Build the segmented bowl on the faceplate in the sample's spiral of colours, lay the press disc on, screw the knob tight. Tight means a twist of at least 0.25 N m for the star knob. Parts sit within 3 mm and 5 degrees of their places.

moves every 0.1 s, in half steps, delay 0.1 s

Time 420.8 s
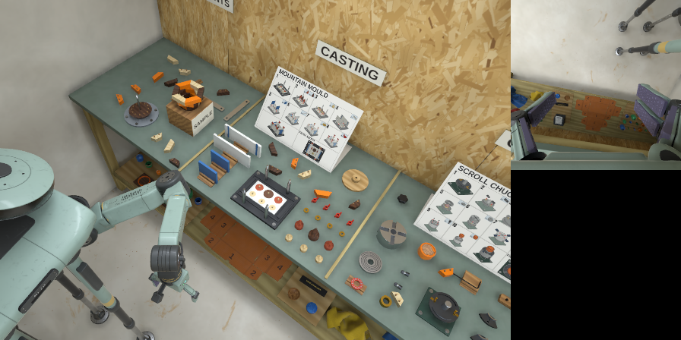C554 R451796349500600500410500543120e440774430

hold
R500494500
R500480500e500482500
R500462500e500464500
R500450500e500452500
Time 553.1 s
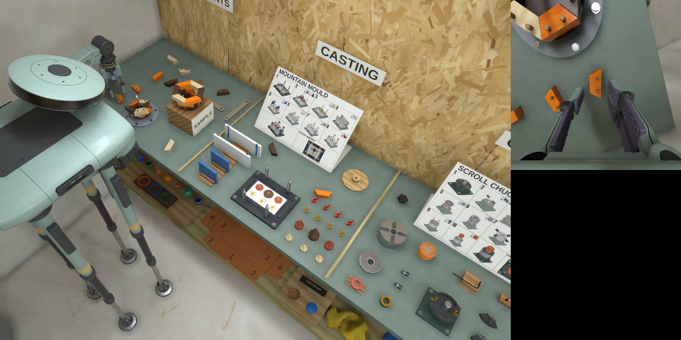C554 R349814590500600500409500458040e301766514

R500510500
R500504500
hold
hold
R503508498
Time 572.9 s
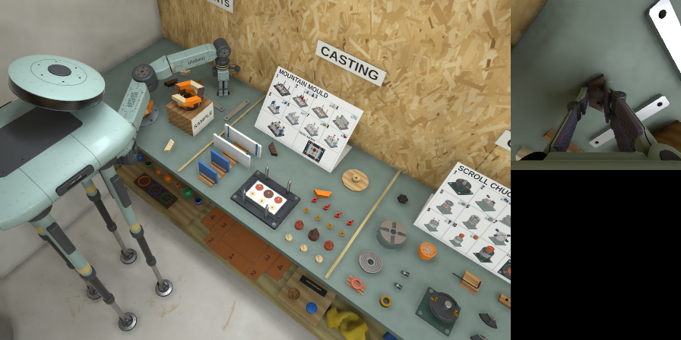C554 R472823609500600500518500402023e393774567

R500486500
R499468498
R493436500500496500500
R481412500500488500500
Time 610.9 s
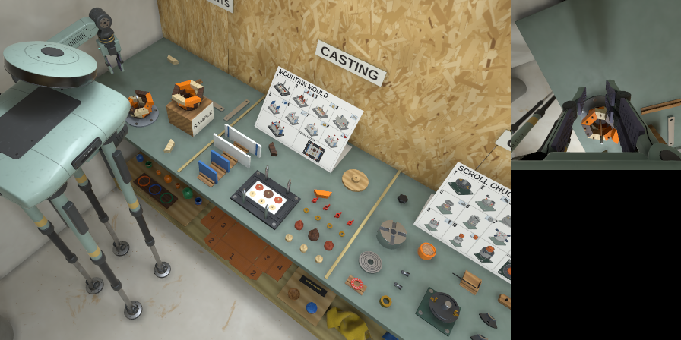C554 R355783603500600500581500558040e295751542

R571498599500488500500e572492597
R578510607500488500500e582494595
R577516610503488501500e586498590
R575524606503488501500
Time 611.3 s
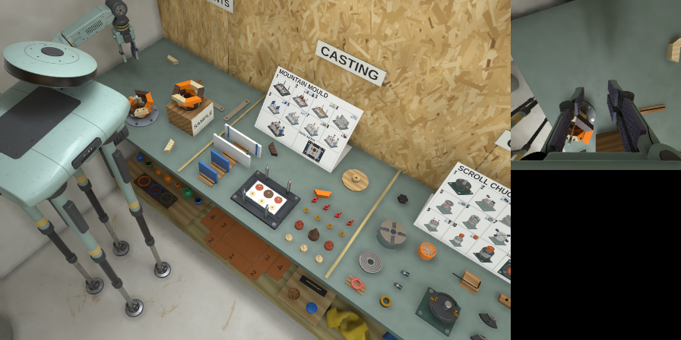C554 R368784621500600499577500564040e311750561

R576528608503486501500
R574532605503488501500
R575534606503488501500
R574542605502488499500
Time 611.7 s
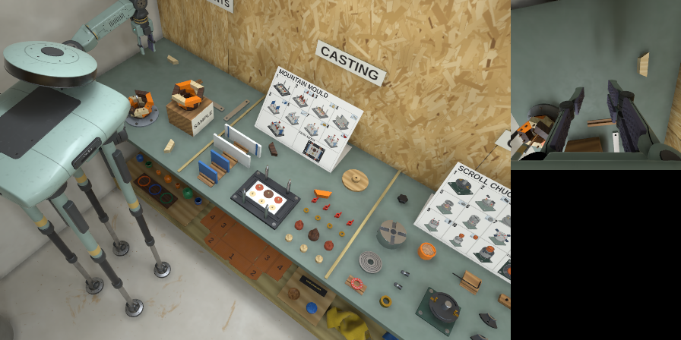C554 R385790646500600499570501571040e332753577

R569548601504488500500
R563560595504488500500
R554564579503490501500
R535564553
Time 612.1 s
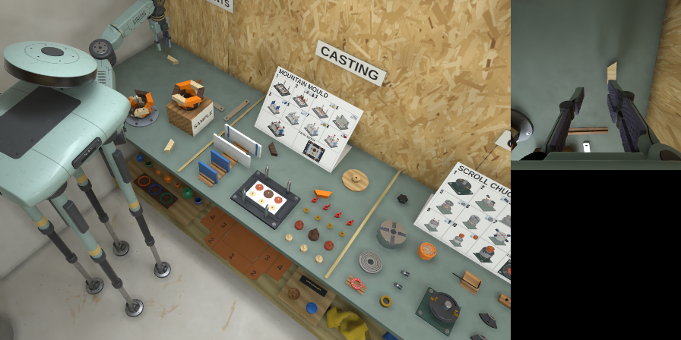C554 R397800662500600499565500576040e357761587

R518560529
R503550512
R499542503
R500532500
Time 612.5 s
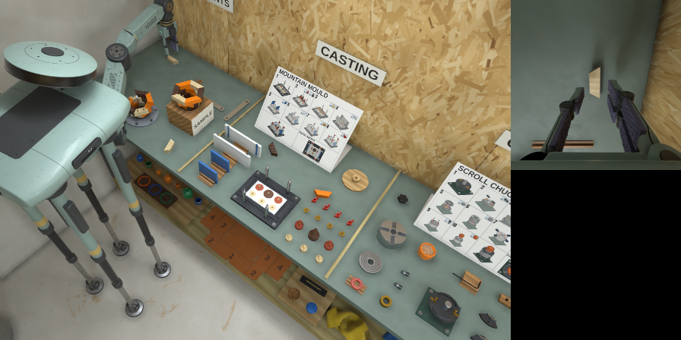C554 R401811668500600500564500577040e361766589

R500524500
R498512501
hold
hold
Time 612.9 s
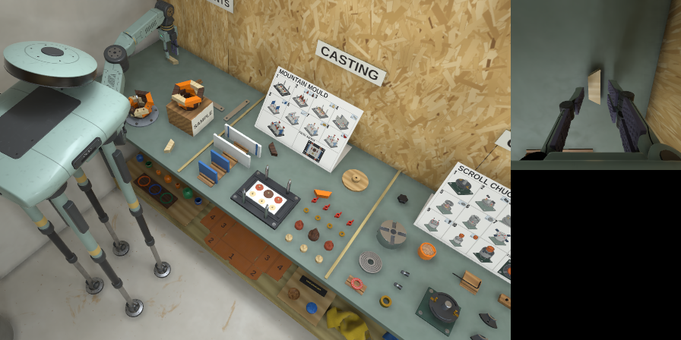C554 R401815668500600500564500577040e359767589

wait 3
R502500499
hold
R502500499
hold
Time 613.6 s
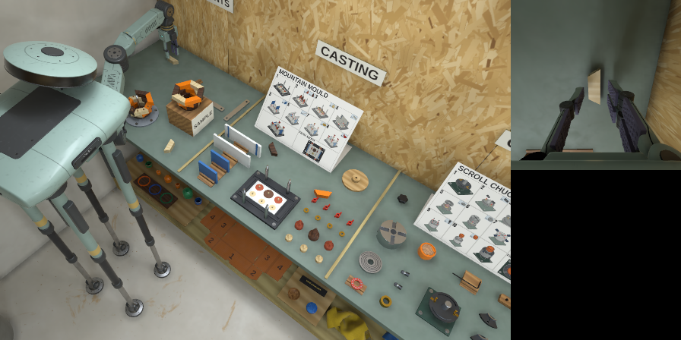C554 R401815668500600500564500577040e359767589

hold
R499510498
R500520496500498500500
R500530496
R501532497500500500496
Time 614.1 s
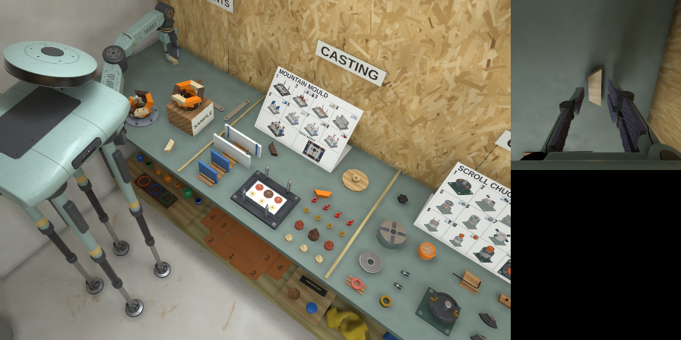C554 R401818667500600500563500578040e357769589

R497528499
R500518500
R500506500
hold
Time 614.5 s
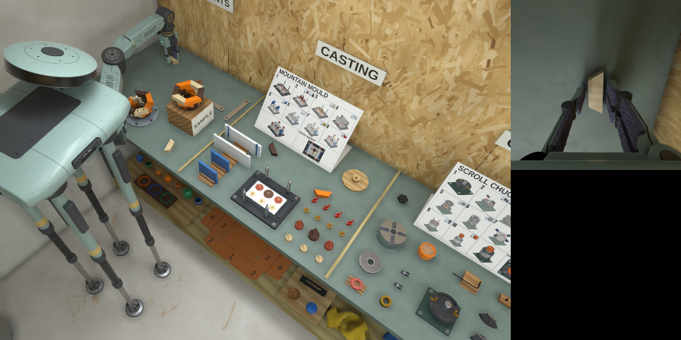C554 R401822667500600500563500577036e356771589

R500500500500500500477
hold
hold
R500502500
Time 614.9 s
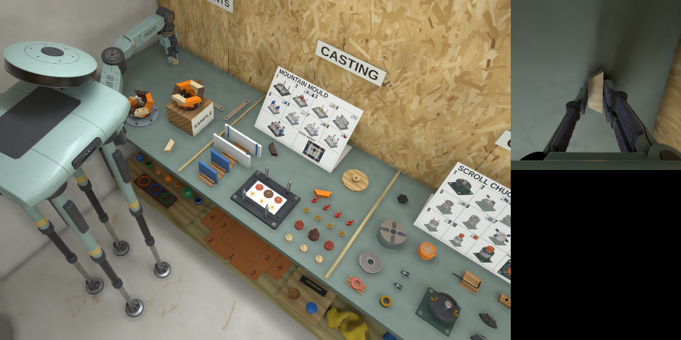C554 R401822667500600500563500577023e356771589

hold
hold
hold
hold
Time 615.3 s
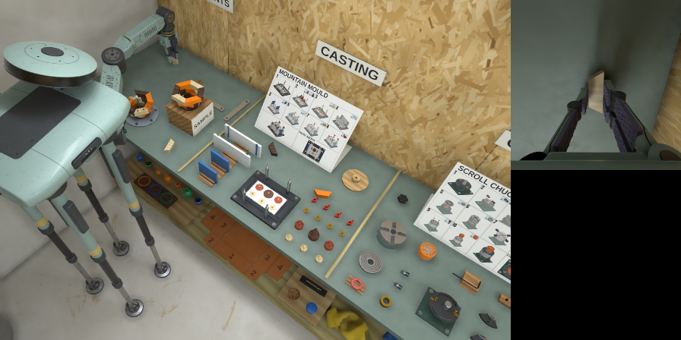C554 R401822667500600500563500577022e356771589

R500486500
R499466498500502500500
R497434492500510500500
R495414484500522500500
R489412471500542500500
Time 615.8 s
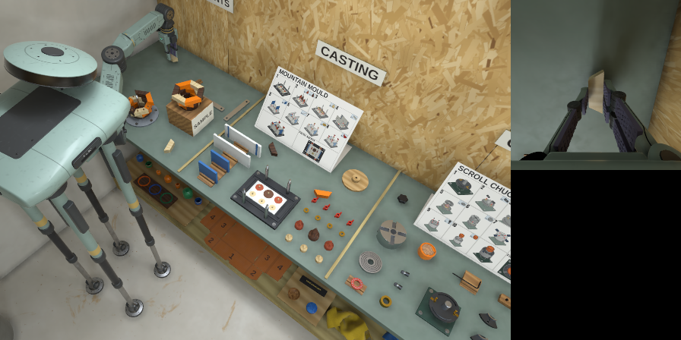C554 R401814666500600500567500574022e356765588

R484426458500560500500
R479444452500572500500
R480454449498574501500
R482462448498576501500
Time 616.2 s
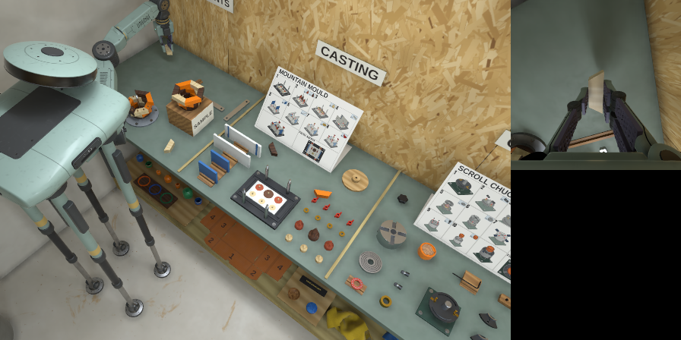C554 R397799658500600501592500540022e346758584

R482466448498576501500
R480470449497578499500
R480472449497576499500
R481476451498574501500
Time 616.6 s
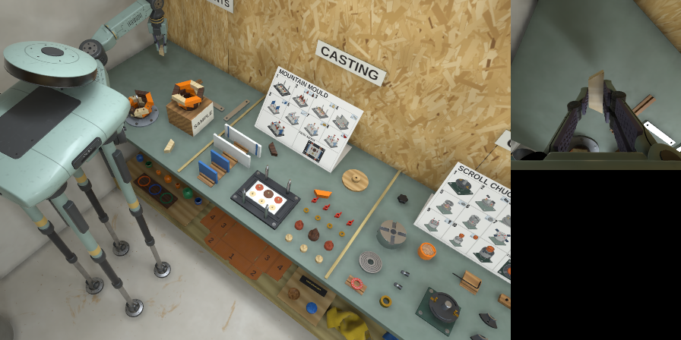C554 R394792647500600501599500487022e336755580

R480478449500576500500
R480478449500576500500
R481480451498574501500
R483482449498574501500
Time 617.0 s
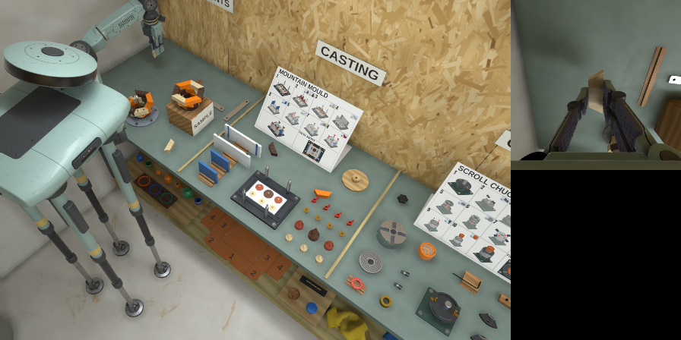C554 R389787636500600501578501438022e327755575

R483484449497574499500
R480482449498576501500
R481484451498574501500e468484471
R481486451498576501500e467484469
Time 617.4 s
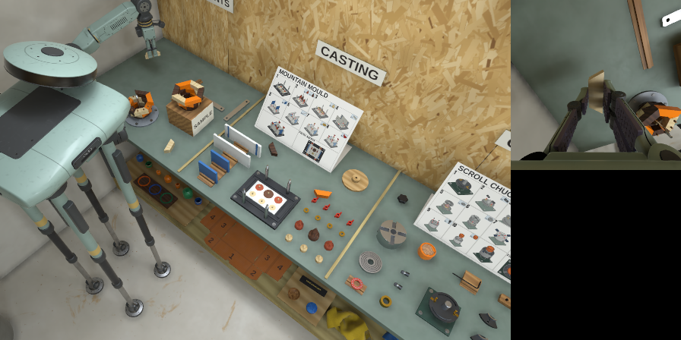C554 R385784625500600501529501404022e320754571

R481484451498576501500e469498477
R481484451500576500500e468498475
R481486451498576501500e469490470
R480488449498574501500e470494471
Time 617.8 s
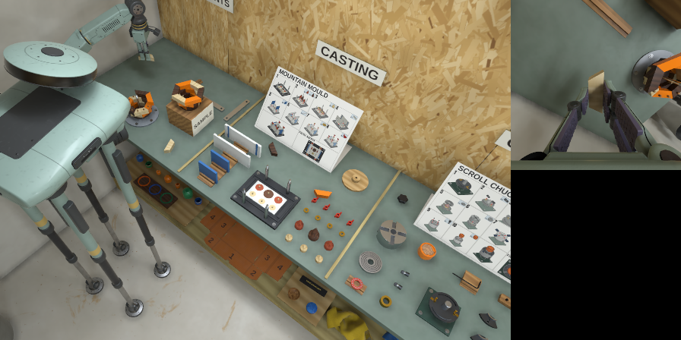C554 R382781616500600501482501402022e313753565

R483488449498574501500e471490469
R481490451498574501500e471498473
R481490451498576501500e472496470
R481492451497576499500e472500470
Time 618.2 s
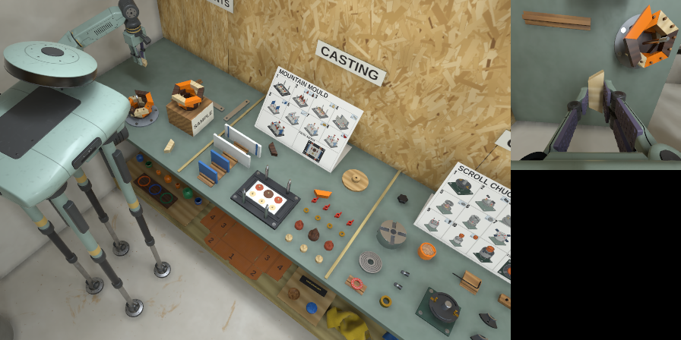C554 R378778605500600501434501425022e307752559

R482492448498576501500e474492466
R482494448498576501500e473498467
R480498449500576500500e472500466
R481500451497576499500e473500465
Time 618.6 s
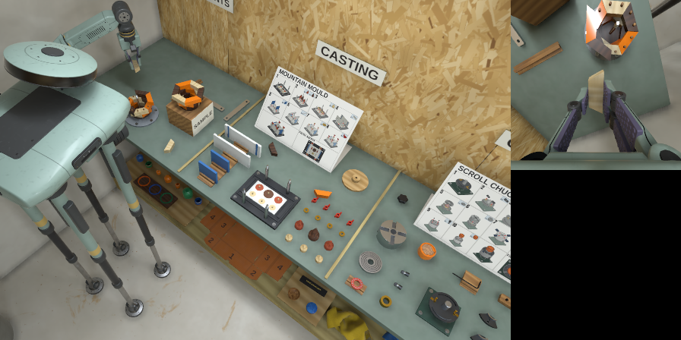C554 R374777595500600501405500469022e301752552

R481502451498576501500e473496460
R482508448498576501500e473508467
R481514451500574500500e472512466
R482526452498572501500e471510461
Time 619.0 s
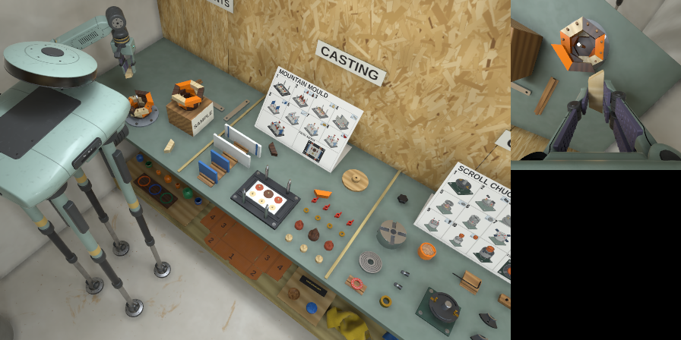C554 R370778584500600501402500522022e295753544

R483536457498566501500e473516465
R489548467498548501500e475532483
R494556483500528500500e481540495
R497552492500512500500e486534500
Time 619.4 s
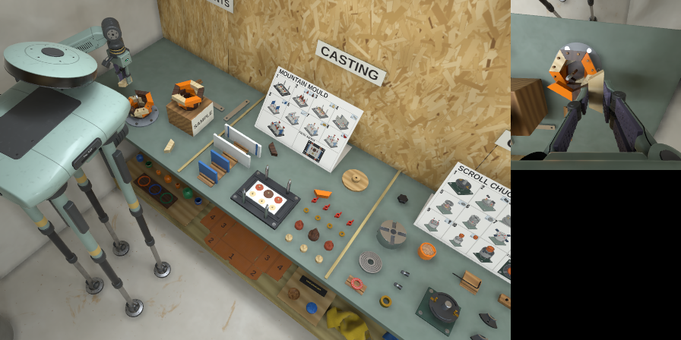C554 R367786576500600501419500559022e291758540

R499544498e487528498
R500532500e493518500
R500524500e496514500
R500514500e497506499
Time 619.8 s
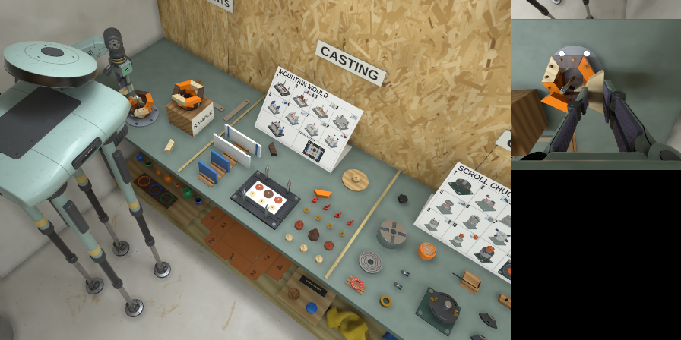C554 R367795576500600501421500561022e289762540

hold
hold
hold
R503510501
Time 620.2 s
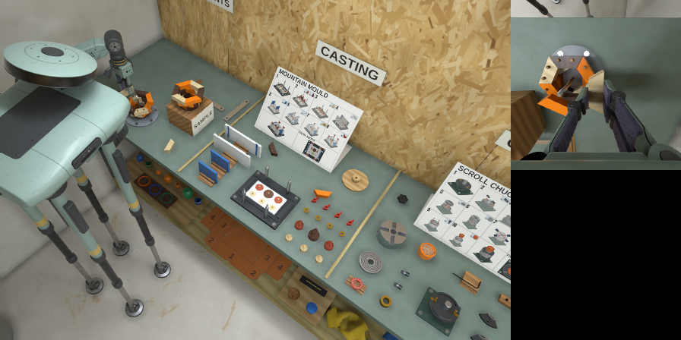C554 R367796576500600501421500561022e289763540

R503520501
R505526497
R506522494
R504520495
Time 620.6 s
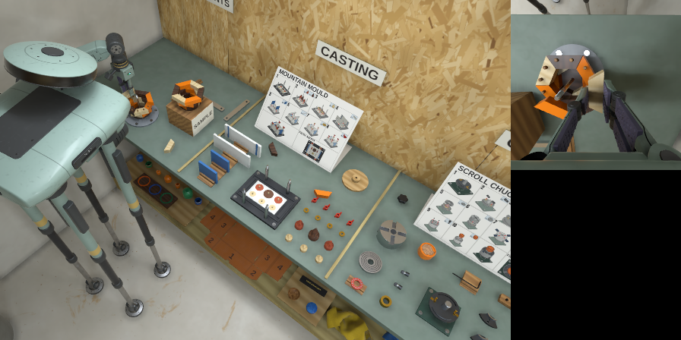C554 R368801575500600501421500561022e288765540

R502518499
R500516500
R500512500
R500508500
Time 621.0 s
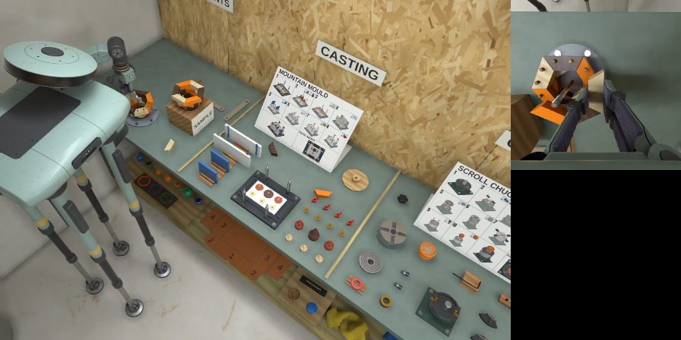C554 R368804575500600501421500561022e288766541

hold
hold
R500504500500500500510
R500502500500500500509
hold
